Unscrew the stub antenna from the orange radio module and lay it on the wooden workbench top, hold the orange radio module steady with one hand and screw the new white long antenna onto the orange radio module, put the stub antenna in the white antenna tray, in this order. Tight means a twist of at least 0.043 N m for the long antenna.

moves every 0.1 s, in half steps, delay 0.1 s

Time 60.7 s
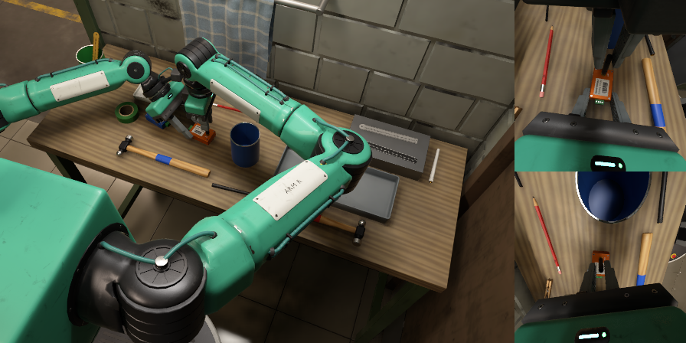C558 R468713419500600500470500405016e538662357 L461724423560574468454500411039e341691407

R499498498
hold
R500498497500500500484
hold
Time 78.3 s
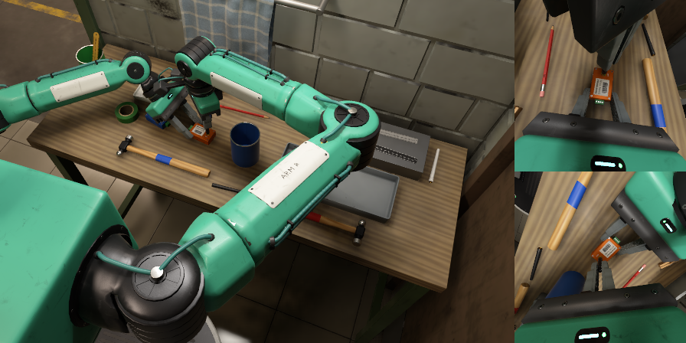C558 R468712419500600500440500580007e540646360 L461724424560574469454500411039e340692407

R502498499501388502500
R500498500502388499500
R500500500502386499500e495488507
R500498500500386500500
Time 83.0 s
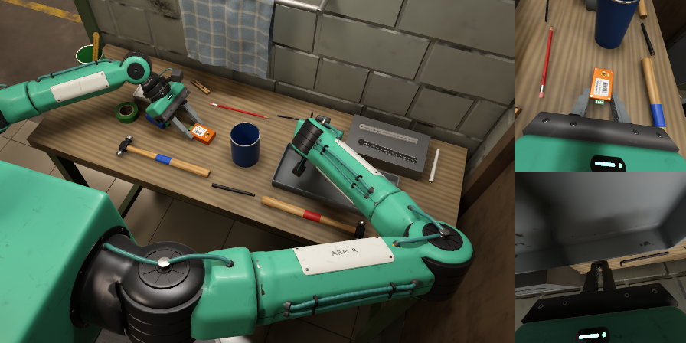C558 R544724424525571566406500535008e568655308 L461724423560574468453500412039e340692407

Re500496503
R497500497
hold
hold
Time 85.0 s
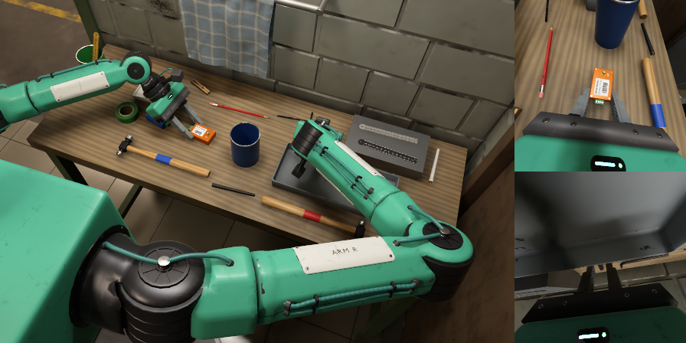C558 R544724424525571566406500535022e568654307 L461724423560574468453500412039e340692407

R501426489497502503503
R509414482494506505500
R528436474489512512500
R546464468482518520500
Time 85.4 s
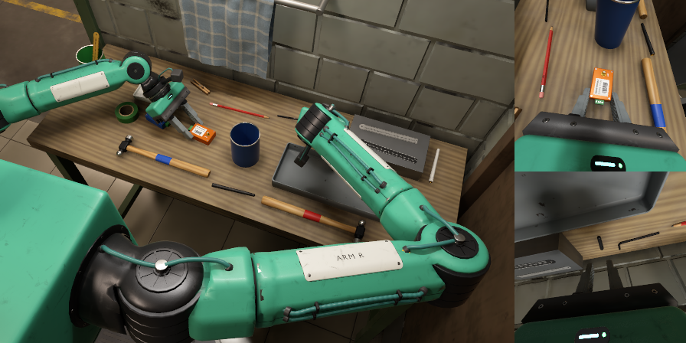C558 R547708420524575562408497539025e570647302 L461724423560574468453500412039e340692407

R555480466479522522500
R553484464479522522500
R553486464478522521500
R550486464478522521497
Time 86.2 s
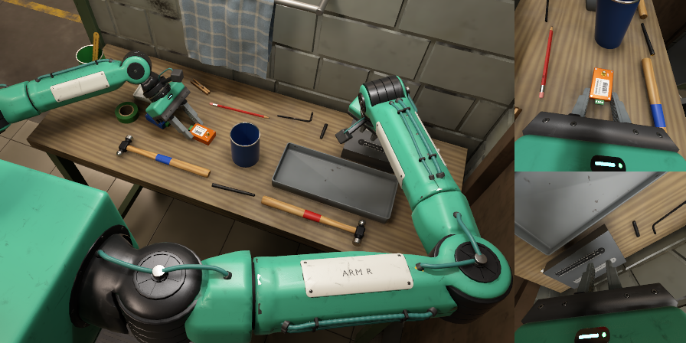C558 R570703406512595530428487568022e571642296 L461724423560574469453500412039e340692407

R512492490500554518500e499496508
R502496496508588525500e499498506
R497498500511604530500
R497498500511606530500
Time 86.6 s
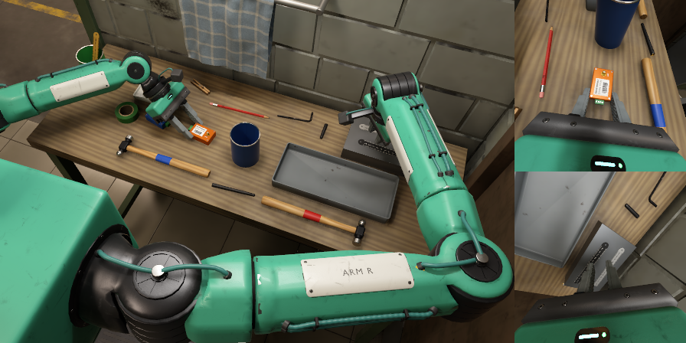C558 R571702405510596527479475595022e571641296 L461724423560574468453500412039e340692407

R499496498511606530500e499502506
R497498497511606530500
R499496498511608530500
R497498500511608530500
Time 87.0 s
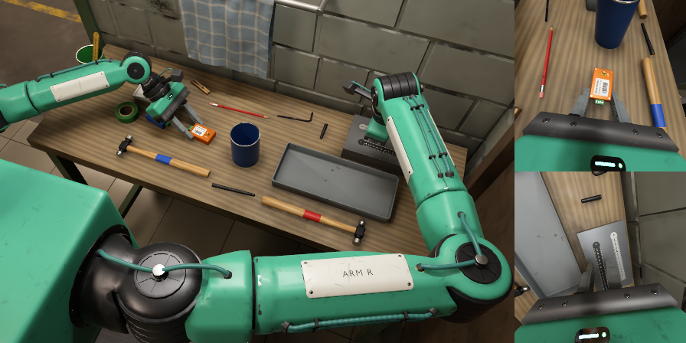C558 R571702405510596527549471582022e571642296 L461724423560574468453500412039e340691407

R497498500511606530500e499502506
R500498497510598525500
R517498496506566516500
R535500495500536510500
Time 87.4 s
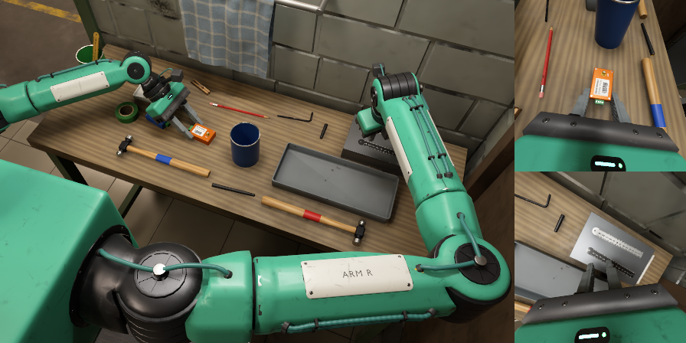C558 R573702405511596527596483520022e571643296 L461724423560574468453500412039e340692407

R556502493496528508500
R570504491495532509500
R576504489495534509500
R578504488495536509500
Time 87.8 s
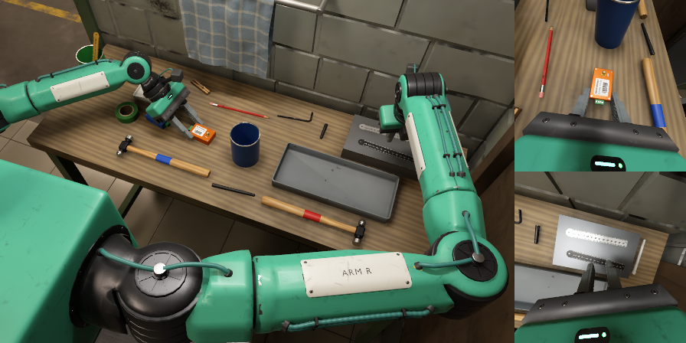C558 R586704404510597522600490501022e571643298 L461724423560574469453500412039e340692407

R579504489495536509500e497496534
R579504492495536509500e495496541
R579504489495536509500
R574512489494532508500
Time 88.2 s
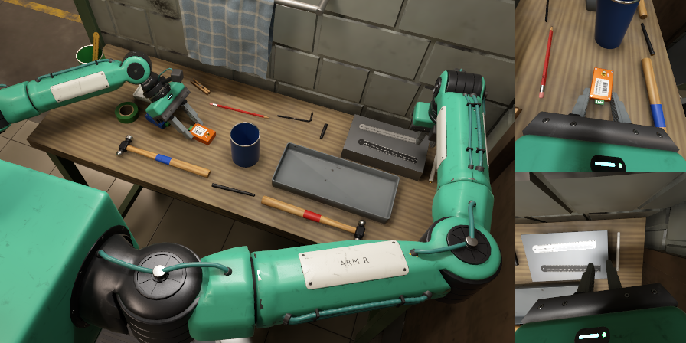C558 R603705402507599516597498474022e570643303 L461724423560574469453500412039e340692407

R555526488495520504500
R534532491498508501500
R513518494
R502502496
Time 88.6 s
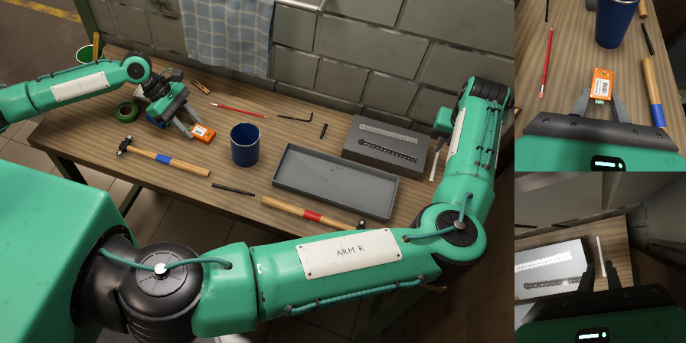C558 R614711400504599512593501462022e569645310 L461724423560574468453500412039e340692407

hold
hold
hold
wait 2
R494496499
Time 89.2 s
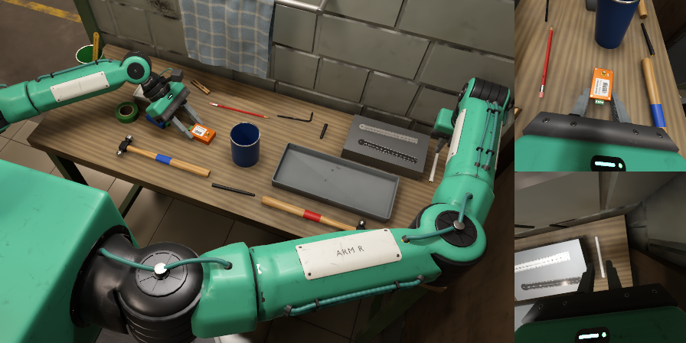C558 R614711400505599512593500462022e569646310 L461724423560574468453500412039e340692407

hold
R494496499
hold
hold
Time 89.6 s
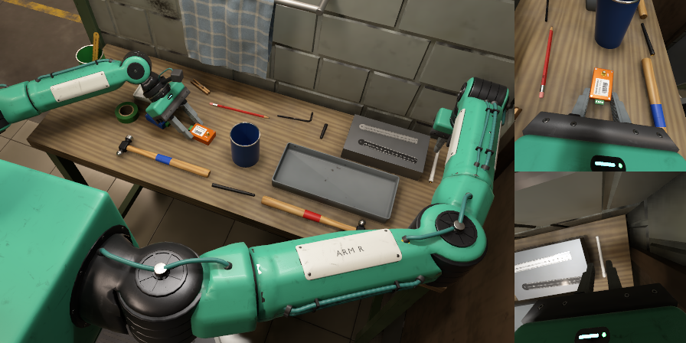C558 R614711400505599512593500462022e569646310 L461724423560574468453500412039e340692407

hold
R500506500502500499500
R501518504
R502532506
R499540506
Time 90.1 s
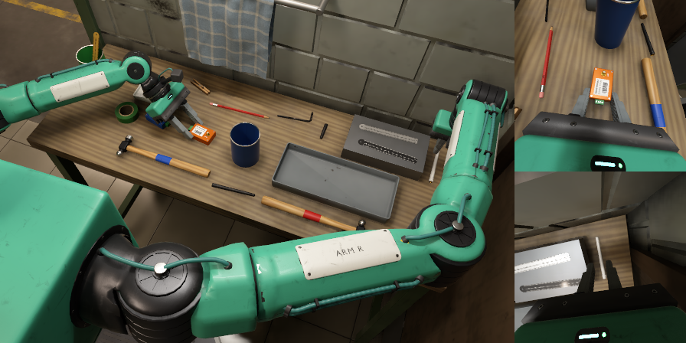C558 R614713401505599513593500462022e569647310 L461724423560574469453500412039e340692407

R498546501502500499500
R499544498
R499532498
R497520500
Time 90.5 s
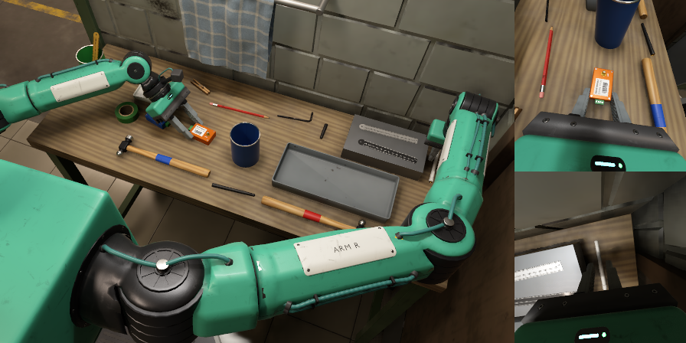C558 R615724402505599513593500462022e568651313 L461724423560574468453500412039e340692407

R496510498
R497506497
hold
hold
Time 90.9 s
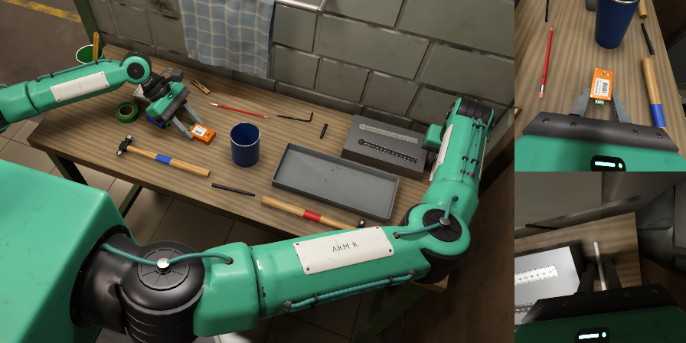C558 R615727402505599514593500462022e567652313 L461724423560574468453500412039e340692407

hold
R499502498500500500478
hold
hold
hold
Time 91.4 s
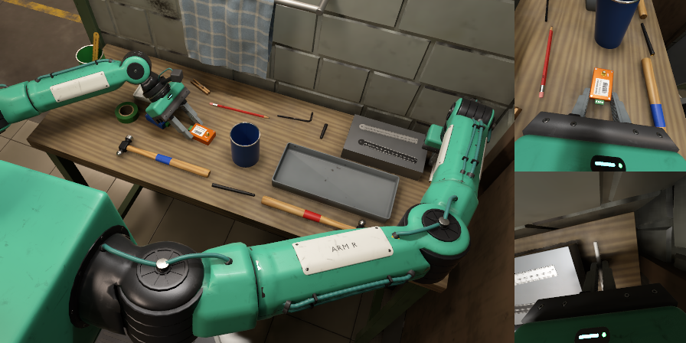C558 R615727402506599514593500462007e567653314 L461724423560574469453500412039e340692407

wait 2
R496494495
R494484487
R484478459e516480456
R473476432
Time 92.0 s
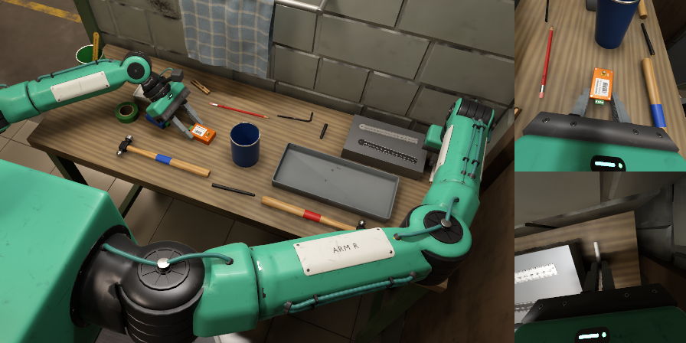C558 R615726401505599514593500462007e568652312 L461724423560574468453500412039e340692407

R465480410500500500500
R460488401
R459494399498498501500
R460498401
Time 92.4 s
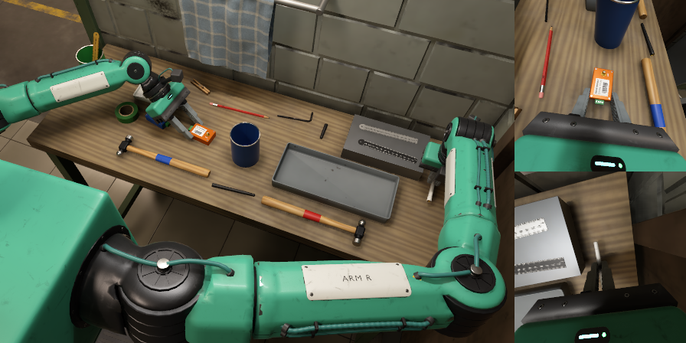C558 R607723381506599514593499462007e572645284 L461724423560574469453500412039e340692407

R460500404500496503500
R463504411
R474510436
R485516466500498500500
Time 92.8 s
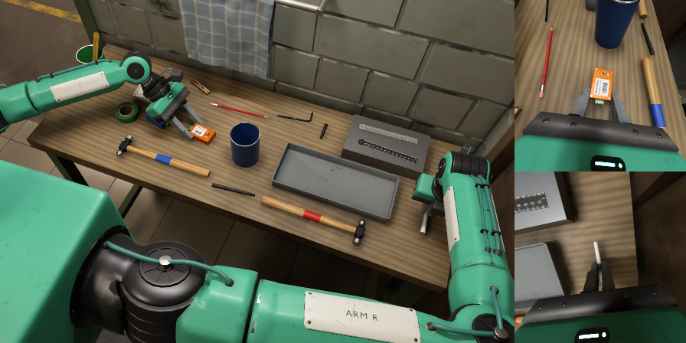C558 R600723363505599514593500464007e570641270 L461724423560574468453500412039e340692407

R493516485
R495512491500500500515
hold
hold
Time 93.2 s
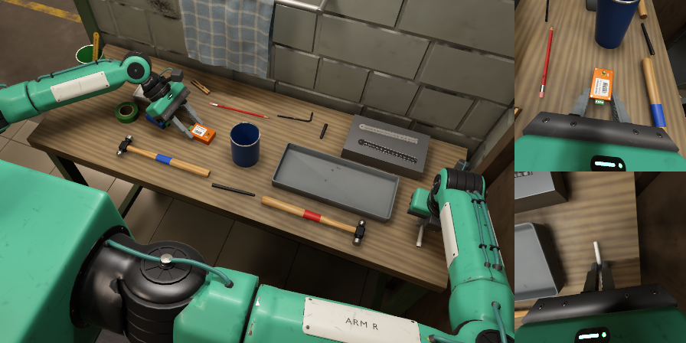C558 R598727358505599514594500465011e570640266 L461724423560574468453500412039e340692407

hold
hold
hold
R502496499493500501500
R503492500485500504500
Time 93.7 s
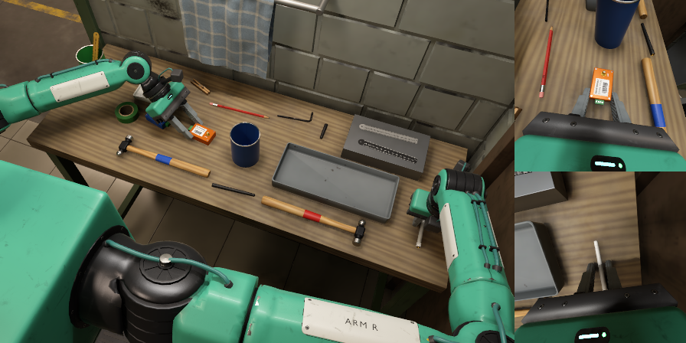C558 R598727358505599513594500465022e570640266 L461724423560574468453500412039e340692407

R502488509478500508500
R502486512472500510500
R503488513469500510500
R506490516468500511500e504518587
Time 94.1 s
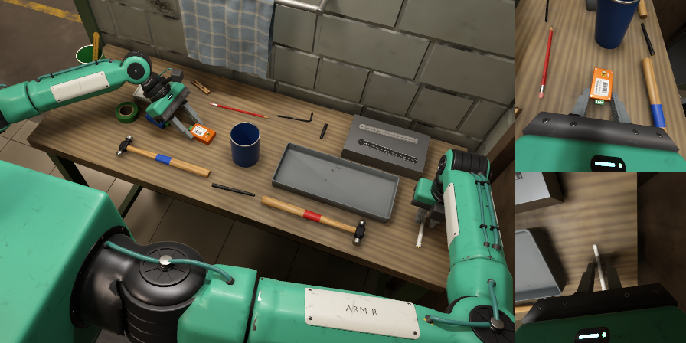C558 R600725360499600495594500465022e571643275 L461724423560574468453500412039e340692407

R504494517469500513500e501516592
R503494516468500511500
R503496513468500511500
R503498513468500511500
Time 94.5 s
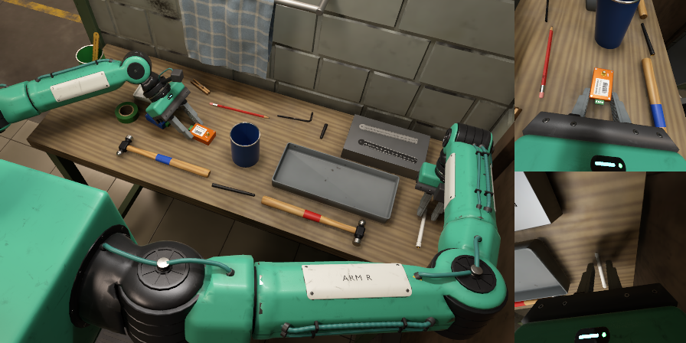C558 R601724363490595472594500465022e571647292 L461724423560574468453500412039e340691407

R503500513470500511500
R502502512474500509500
R499504506481500505500
R498504501490498503500
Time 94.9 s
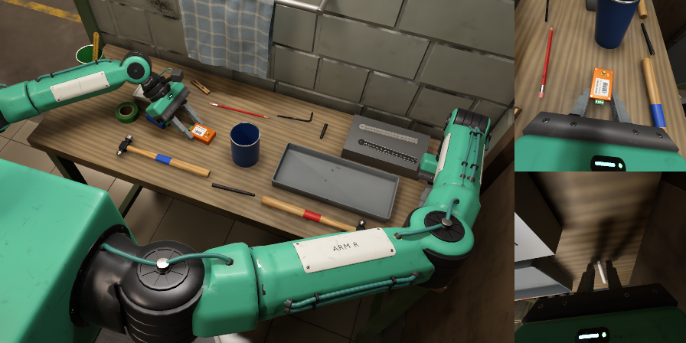C558 R602725366482586453594500465022e568651311 L461724423560574468453500412039e340691407

hold
R499498498499500498500
hold
R497496500500500500478
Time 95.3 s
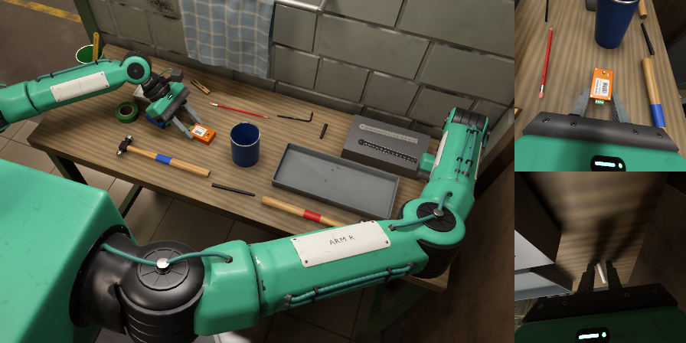C558 R602726366482585450594499465022e566653316 L461724423560574469453500412039e340691407

hold
hold
hold
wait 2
R487478500
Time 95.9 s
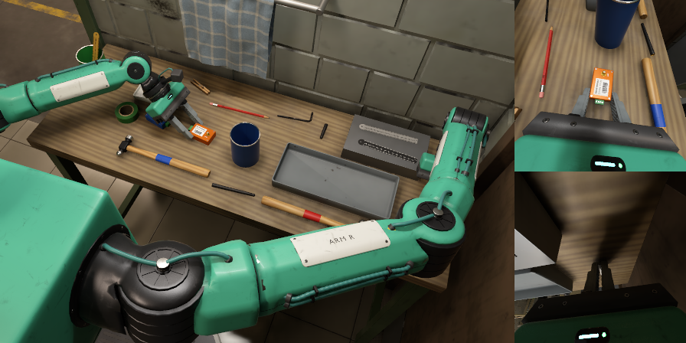C558 R602726367481585450594500465006e566653316 L461724423560574469453500412039e340691407

R475456505
R466432509
R456416510500500500500e510466487
R443414516504500499500
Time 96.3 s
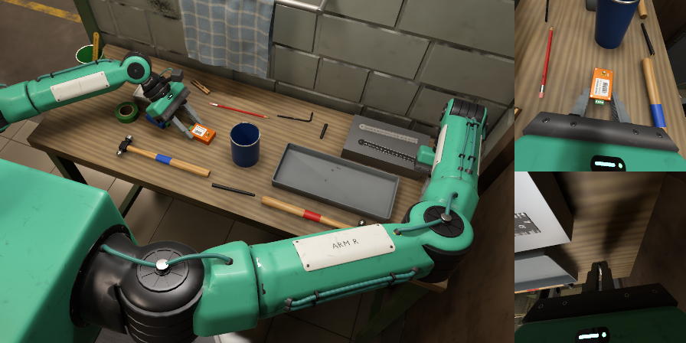C558 R598718368482585450594500465006e568649312 L461724423560574468453500412039e340691407

R432422522512498498500
R422440528523496497500
R413456533530496496500
R407464535535494495500
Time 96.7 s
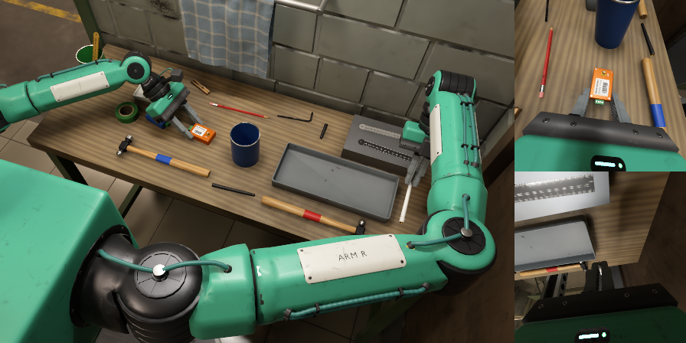C558 R584702373485590458594500467006e570643304 L461724423560574468453500412039e340692407

R407468538536494494500
R407468538537494495500e504486473
R407468538537494495500
R407466538537494495500
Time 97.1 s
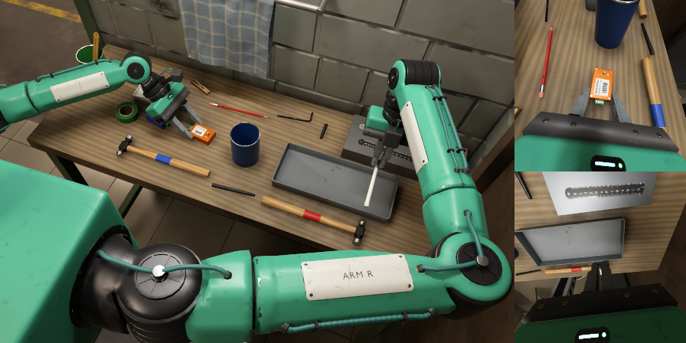C558 R565695380491598482596504472006e571641296 L461724423560574468453500412039e340692407

R407466538537494495500
R407466538536494494500
R407466538536494494500
R407464538536492494500
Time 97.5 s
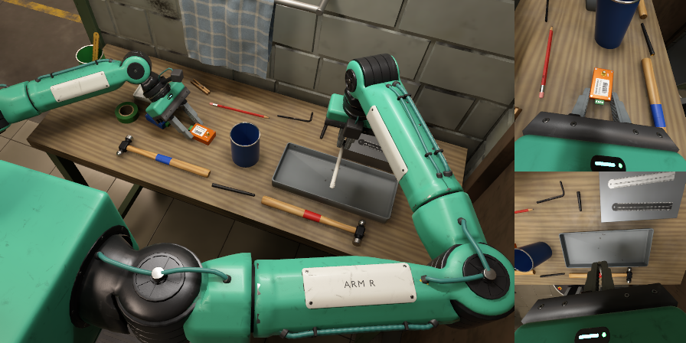C558 R543687390497599512598506479006e572640293 L461724423560574468453500412039e340692407

R407462538537492495500
R407462538537494495500e498494525
R408462536536494494500
R406462536536492494500
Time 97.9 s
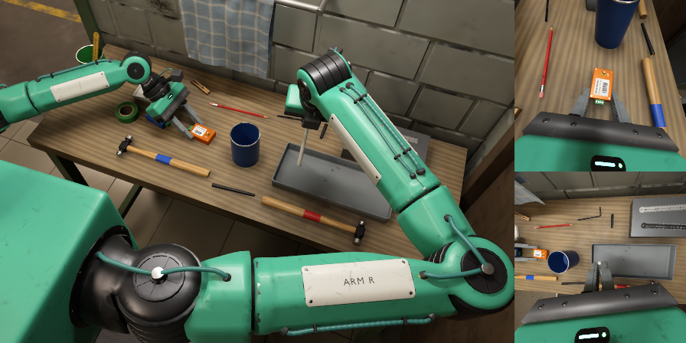C558 R526680397500593536599506484006e572639296 L461724423560574468453500412039e340692407

R404466537536492494500
R403474536536494494500
R401482537536494494500
R398492537533494493500
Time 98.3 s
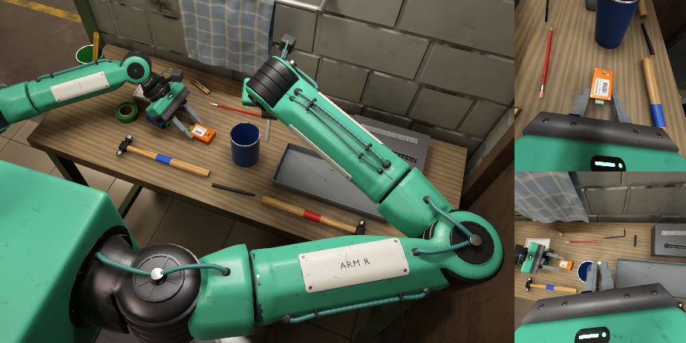C558 R505673405502581559599505491006e570640307 L461724423560574469453500412039e340692407

R397504535533494493500e471528588
R399514534532494495500
R403522533529494494500
R415540529525494495500
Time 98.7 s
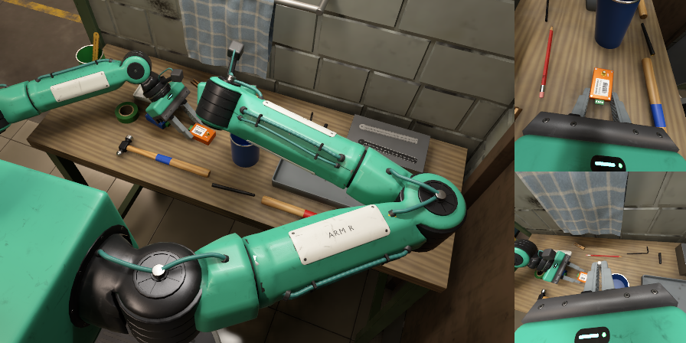C558 R481674414502562579600502497006e561650330 L461724423560574469453500412039e340692407

R428560523520496496500
R453572512513498497500e469558531
R478574505e482542510
R493556501e492532496
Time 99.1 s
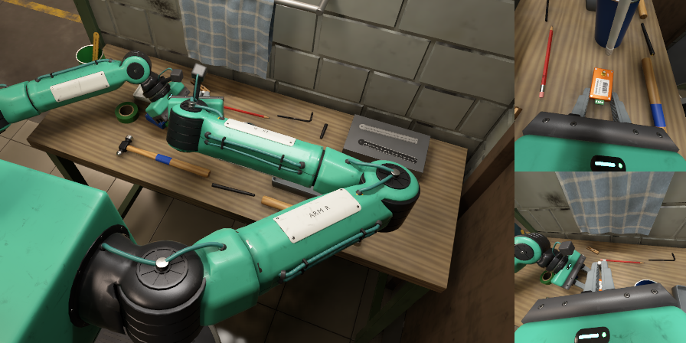C558 R468686418501552585600500499006e555660338 L461724423560574468453500412039e340692407

R499532498e498520494
R500512497
hold
R499498498
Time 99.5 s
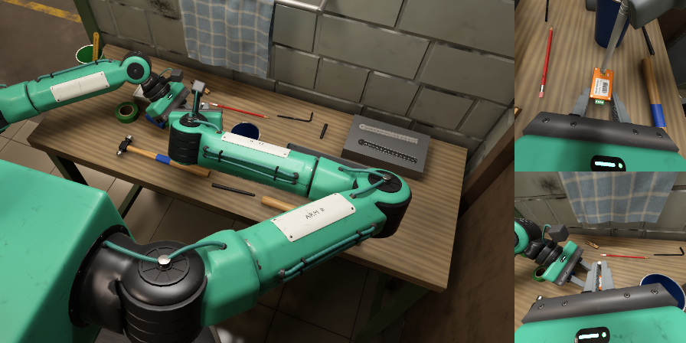C558 R468694418501551586600499499006e554665337 L461724423560574468453500412039e340692407

hold
hold
hold
hold
R500500497
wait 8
R499496498
R497496497
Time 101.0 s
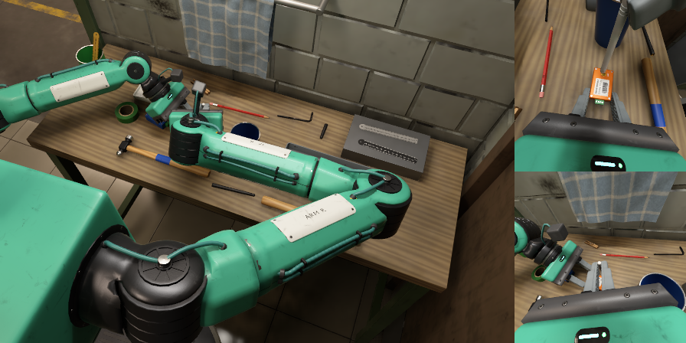C558 R468695418501552586600500499006e554665337 L461724423560574468453500412039e340692407

R498496494
R498498494
R497500497
R499502498
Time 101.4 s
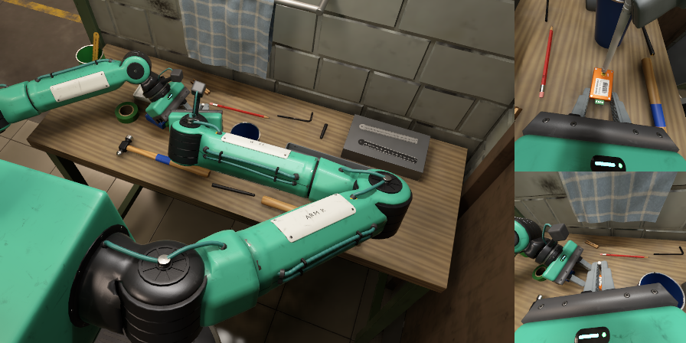C558 R468694418501552586600500499006e554665337 L461724423560574468453500412039e340692407

R499502498
R499502498
R499502498
hold
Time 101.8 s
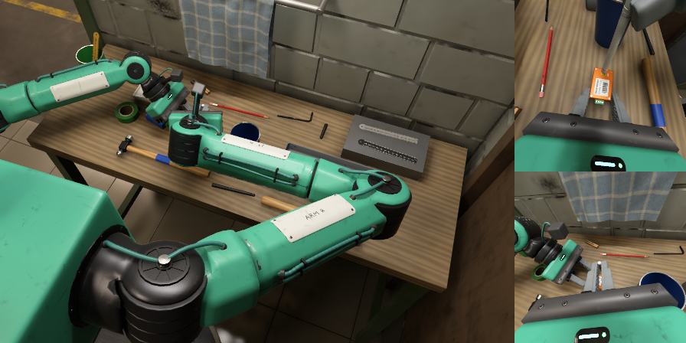C558 R468695418501551586600499499006e554665337 L461724423560574469453500411039e340692407

R499504498
hold
R499498498 L499498498
hold
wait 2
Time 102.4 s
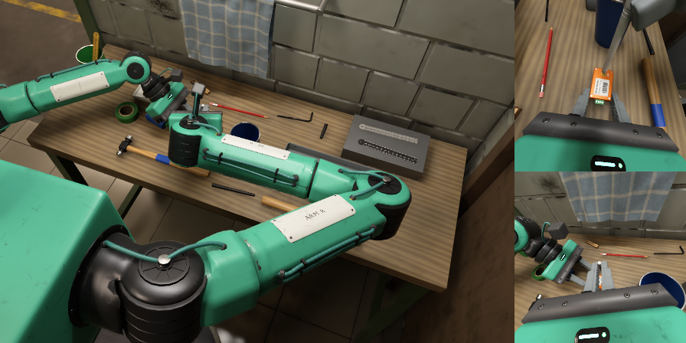C558 R468695418501552586600500499006e554665337 L461724423560574468453500412039e340692407

R499498498
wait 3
R500496500
R500498500
hold
R497500497
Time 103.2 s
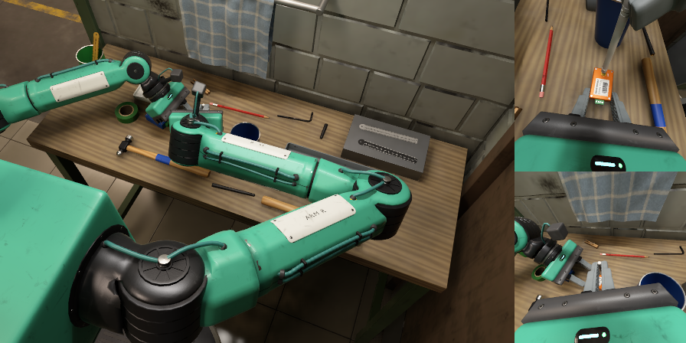C558 R468695418501552586600500499006e554665337 L461724423560574468453500412039e340692407

R497502497
hold
R499504498
R499498498
hold
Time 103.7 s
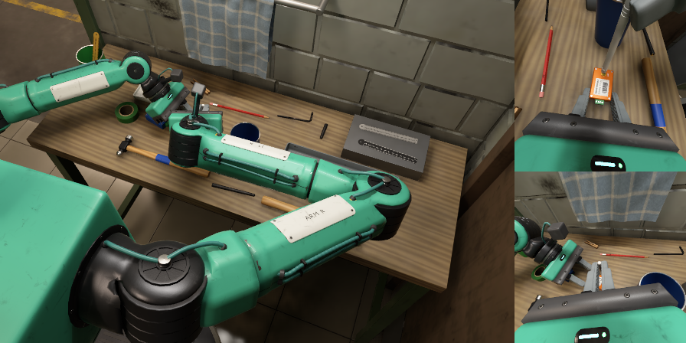C558 R468695418501551586600499499006e554666337 L461724423560574468453500411039e340692407

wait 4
R499500498
hold
R499502498
hold
hold
hold
R499504498
R497502500
R498502501
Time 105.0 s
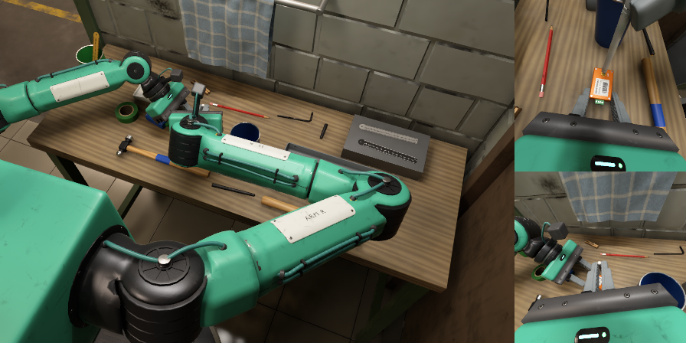C558 R468695418501551586600499499006e554666336 L461724423560574468453500411039e340692407

R501502502
R503502497
R501502494
hold
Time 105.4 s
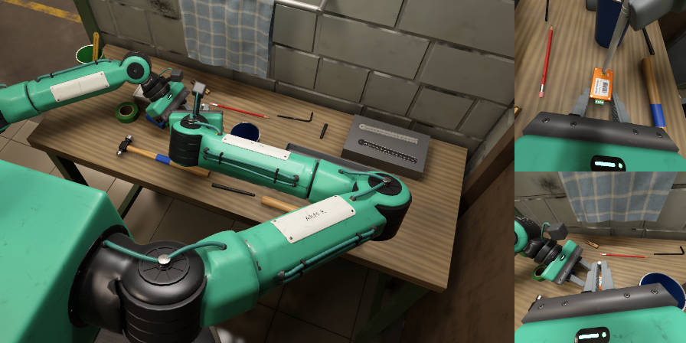C558 R468695418501551586600500499006e554666336 L461724423560574468453500412039e340692407

R496502495
hold
R495502497
R496504498
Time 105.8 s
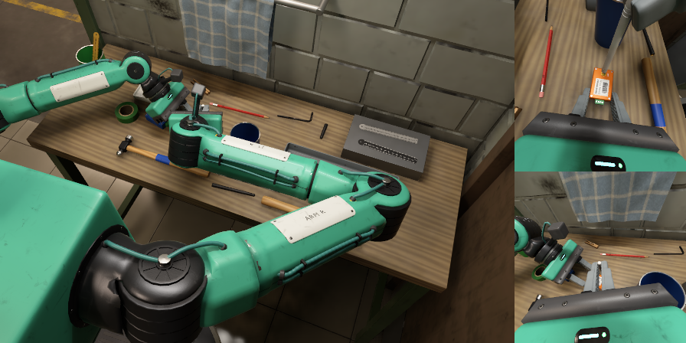C558 R468695418501551586600499499006e554666336 L461724423560574468453500412039e340692407

R496502501
R498502504
hold
R501502502
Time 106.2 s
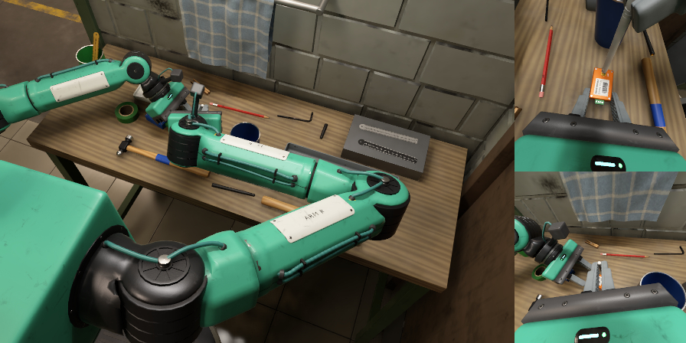C558 R467695418501551586600499499006e553666337 L461724423560574468453500412039e340692407

hold
R503502500
hold
R503502497
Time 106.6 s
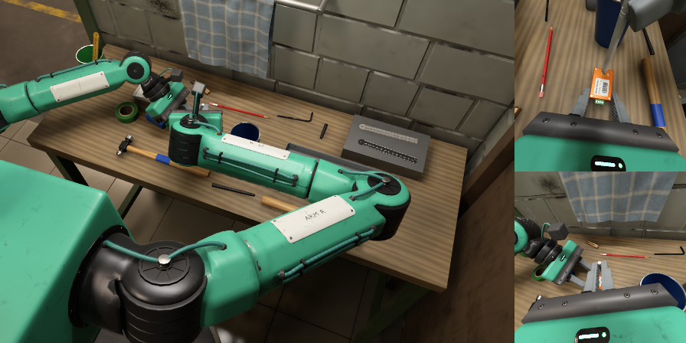C558 R468695418501551586600500499006e554666336 L461724423560574468453500412039e340692407

R503502495
hold
R501504494
R501504494
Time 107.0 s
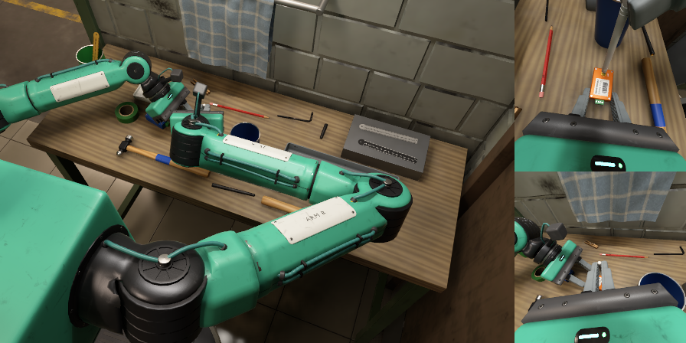C558 R468695418501551586600500499006e554666336 L461724423560574468453500412039e340692407

R499502493
R498502494
R495504497
hold
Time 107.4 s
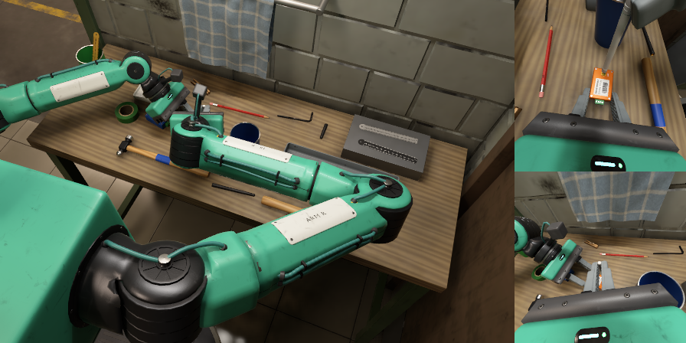C558 R468695417501551586600500499006e554666335 L461724423560574468453500412039e340692407

R496504498
R496502498
R494502499
R496504501
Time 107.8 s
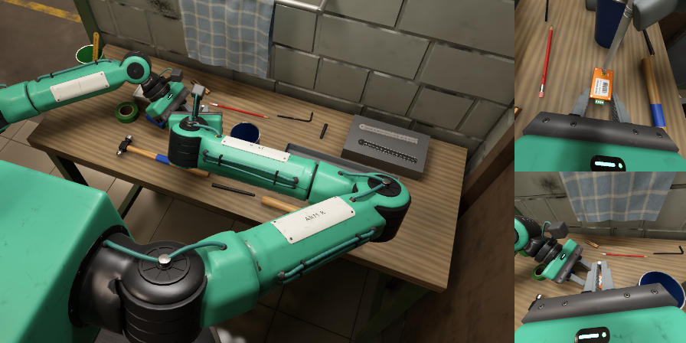C558 R468695417501551586600499499006e554666336 L461724423560574468453500412039e340692407

R497502503
R497502503
R497502503
R497502503
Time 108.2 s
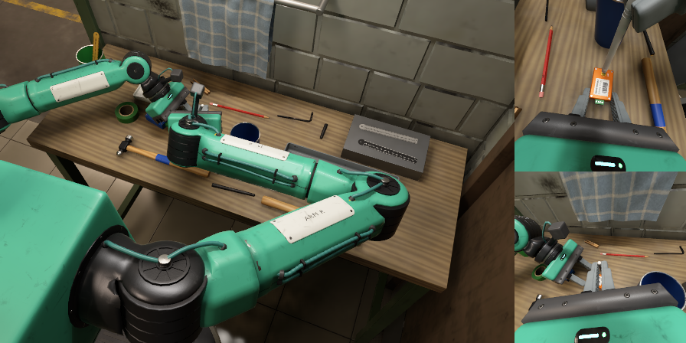C558 R467695418502551586600499499006e553666337 L461724423560574468453500412039e340692407

R498502501
R501502502
hold
hold
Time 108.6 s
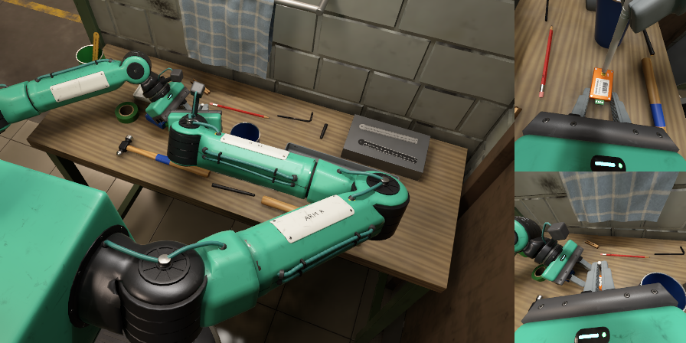C558 R468695418501551586600499499006e553666337 L461724423560574468453500412039e340692407

R502502499
R503504497
R502502496
R502502496
